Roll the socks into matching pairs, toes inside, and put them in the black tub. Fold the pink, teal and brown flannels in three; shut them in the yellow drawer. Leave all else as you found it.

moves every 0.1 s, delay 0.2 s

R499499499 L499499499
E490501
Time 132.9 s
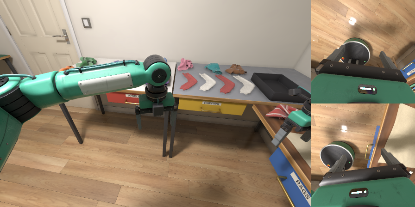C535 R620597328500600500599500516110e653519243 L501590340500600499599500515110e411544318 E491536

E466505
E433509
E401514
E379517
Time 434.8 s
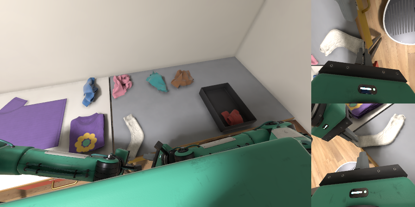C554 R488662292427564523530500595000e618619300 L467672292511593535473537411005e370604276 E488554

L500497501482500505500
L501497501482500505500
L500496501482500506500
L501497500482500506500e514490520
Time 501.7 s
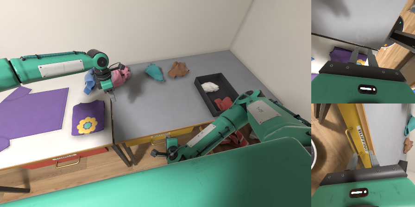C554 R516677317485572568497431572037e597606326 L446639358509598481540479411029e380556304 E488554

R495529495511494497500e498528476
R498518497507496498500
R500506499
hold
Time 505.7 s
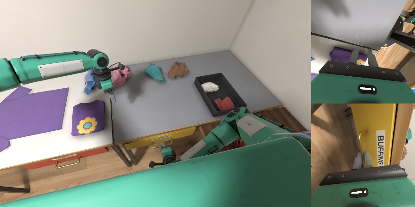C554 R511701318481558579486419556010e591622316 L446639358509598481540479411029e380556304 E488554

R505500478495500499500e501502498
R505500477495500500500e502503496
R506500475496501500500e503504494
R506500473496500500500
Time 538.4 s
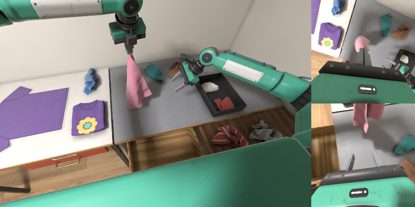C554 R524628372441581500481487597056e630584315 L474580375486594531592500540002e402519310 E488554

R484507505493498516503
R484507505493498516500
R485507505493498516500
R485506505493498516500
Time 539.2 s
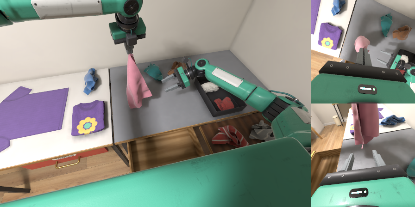C554 R511636378410539480477498597059e616604316 L474580375486594531591500540002e402519310 E488554

R499498499
hold
hold
hold
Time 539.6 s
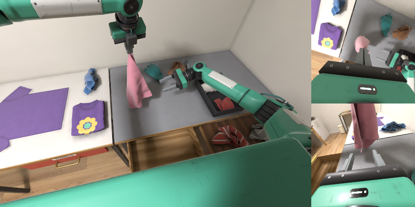C554 R508637379407530478477500597059e613607316 L474580375486594531591500540002e402519310 E488554

hold
R499498498
L498499498
hold
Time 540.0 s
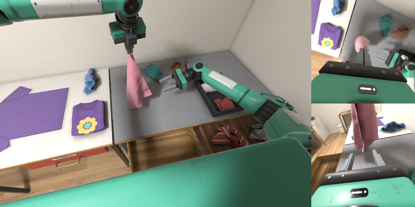C554 R508637379407531478477500597059e613607316 L474580375486594531591500540002e402519310 E488554

hold
hold
hold
hold
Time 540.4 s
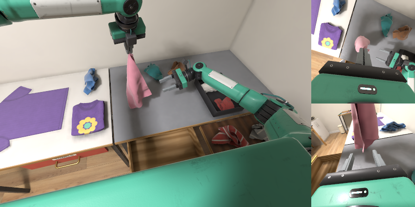C554 R508636379407531478477500597059e613607316 L474580375486594531592500540002e402519310 E488554

hold
hold
hold
hold
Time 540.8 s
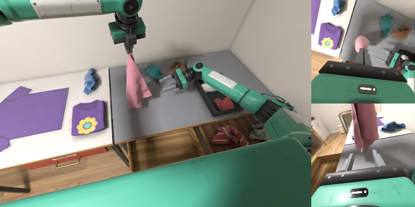C554 R508636379407531478477500597059e613607316 L474580375486594531591500540002e402519310 E488554

hold
hold
hold
R490508493500500500497
R482516488500500500493
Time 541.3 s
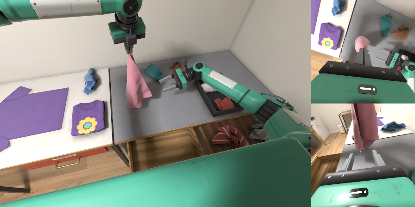C554 R508636379407531478477500597059e613607316 L474580375486594531591500540002e402519310 E488554

R478518486
R480513489501500500495 L499499499
R481510491
R482507494500500499494
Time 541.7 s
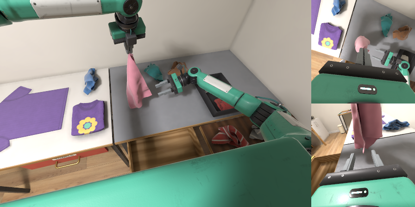C554 R501643375407530478477500597047e610610315 L474580375486594531591500540002e402519310 E488554

R483506495e488503506
R484505496500500500495e489502505
R485503496
R487501495
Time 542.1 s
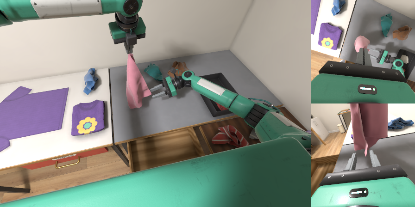C554 R494646373408531478476500597036e606613316 L474580375486594531591500540002e402519310 E488554

R493500497
hold
hold
hold
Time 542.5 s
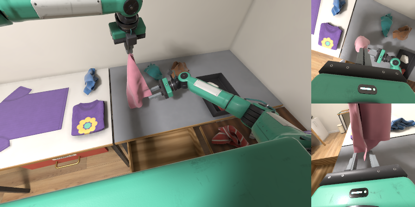C554 R490647372408531478476500597036e603614316 L474580375486594531591500540002e402519310 E488554

hold
R499499498
hold
hold
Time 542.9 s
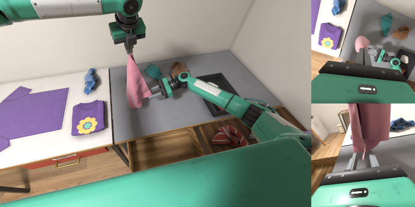C554 R490647372407531478476500597036e603614316 L474580375486594531591500540002e402519310 E488554

R500499499500500500494
hold
R499499499500500500494
hold
R499499499501500500494
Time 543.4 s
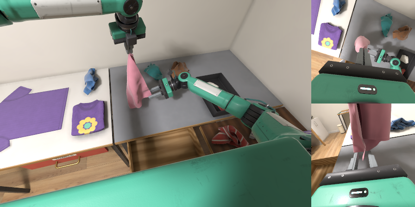C554 R490647372407531478476500597030e603614316 L474580375486594531591500540002e402519310 E488554

hold
R500499499500500500494
hold
R499499498500500500496
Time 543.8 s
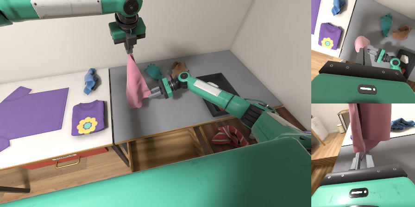C554 R490647372407531478476499597018e603614316 L474580375486594531591500540002e402519310 E488554

R499499498
R499499499500500499503
hold
hold
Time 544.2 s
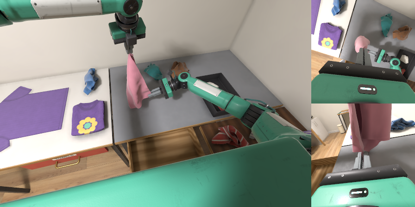C554 R490647372407530478476500597006e603614316 L474580375486594531591500540002e402519310 E488554

R500499498500500500497
hold
R500499499500500500497
hold
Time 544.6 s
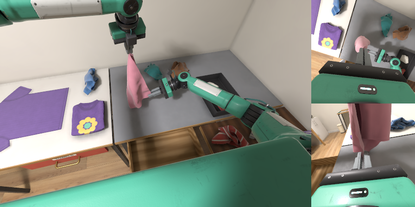C554 R490647372408531478476500597002e603614317 L474580375486594531591500540002e402519310 E488554

hold
R499499499500500500504
hold
hold
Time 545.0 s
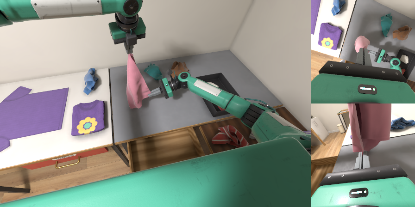C554 R490647372408531477476500597002e603614317 L474580375486594531591500540002e402519310 E488554

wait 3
R503495497501500498500 L498500496499498498500
R508492496501500496500 L497501493498496495500
R512490496502500494500 L496500491498495494500
R512490496502500494500 L495500490497495493500
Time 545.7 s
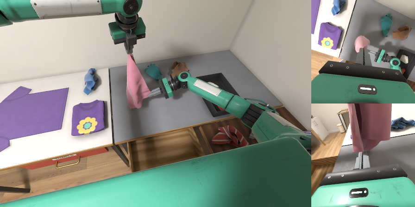C554 R490647371408532478476500597002e604613316 L474580375486594531591500541002e401519309 E488554

R513488496502500493500 L495500490497494492500
R514488495502500492500 L494500489496493492500
R516488495502500492500 L494500489496492492500
R516487495502500492500e515479504 L494500488496492491500
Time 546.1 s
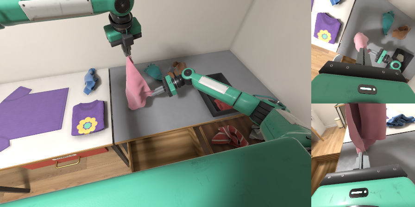C554 R495643371411539479477499597002e611608317 L472581372493596526588494548002e396522308 E488554

R516486494502500491500 L495501487496492490500
R517484494502500490500 L495502487496491490500e484507493
R517483494502500490500 L495502487496491490500
R517482494502499490500 L495502486495491489500
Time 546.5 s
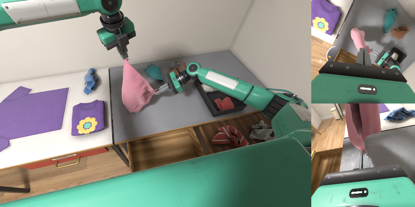C554 R503637369417552481477499597002e618599318 L470581367504598520579485559002e389525305 E488554

R517483493502499490500 L496503486495490489500
R517482494503500490500 L496504487495490489500
R517481494503500489500 L497503487495490488500
R517480493502500489500 L497504486495490488500
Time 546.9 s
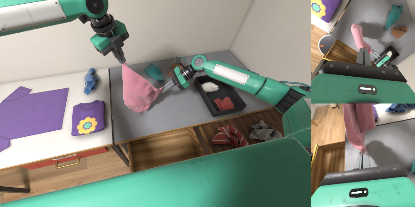C554 R510631367424563482476500597002e624590318 L468582362515598515568479570002e381529302 E488554

R515479493502500489500 L498505486496490489500
R515479493503500490500 L498505486496490489500
R514479492503500490500 L499506486495490489500
R514479492502500489500 L500506487495491489500
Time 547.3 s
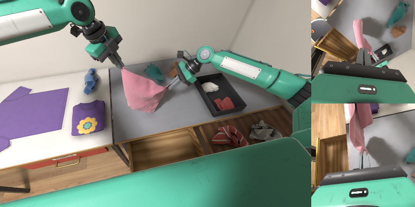C554 R518622364437576485477500597002e628581318 L467585356531594512551473582002e374535297 E488554

R513479493502500489500 L501506488495491489500
R512480493502500490500 L501506488496491489500e488512489
R511480493502500490500 L502506488496491489500
R510480493502500490500e498485506 L502505488496491489500
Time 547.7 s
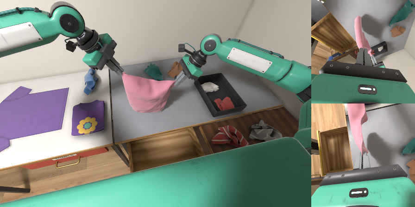C554 R524614362449585488477500597002e631575318 L468588351544589510534473590002e367541292 E488554

R509480493502500491500 L502506489496491490500
R508481493502500492500 L503506489496492491500
R508482493502499492500 L503506490496493491500
R507483494502499492500 L503505491496493492500
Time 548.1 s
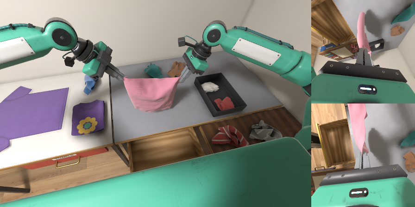C554 R529605359462592491477500597002e631568320 L469590347556582512517474595002e361545287 E488554

R507484495502500493500 L503505491497493492500
R506486495502500493500 L503504492497494493500
R506487494501500494500 L502504492498494494500
R505489495501500495500 L501503493498495495500
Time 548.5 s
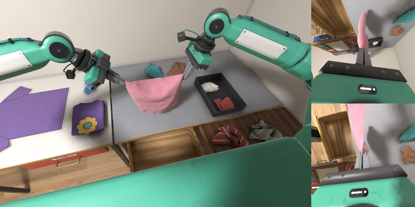C554 R532598357473596494476500597002e630564321 L470593343565575514504479598002e358550282 E488554

R503493497
L500500498
hold
hold
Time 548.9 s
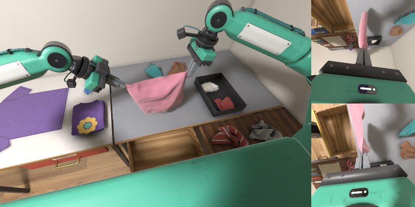C554 R535594356480598495476500597002e629562322 L471594341569571516496482598002e356553280 E488554

hold
hold
R500499498 L501499498
hold
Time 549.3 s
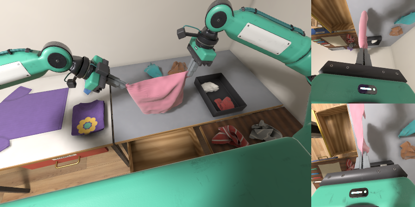C554 R534594356479598495476500597002e629562322 L471595341569571516496482598002e356553280 E488554

hold
hold
hold
hold
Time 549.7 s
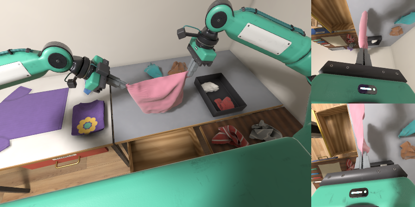C554 R535594356479598495476500597002e629562322 L471595341569571516496482598002e356553280 E488554

hold
hold
hold
hold
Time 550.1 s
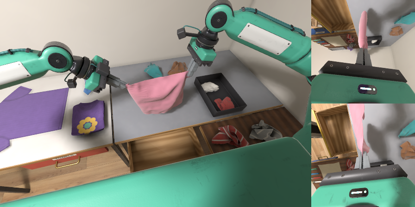C554 R535594356479598495476500597002e629562322 L471595341569571516496482598002e356553280 E488554

hold
hold
hold
hold
hold
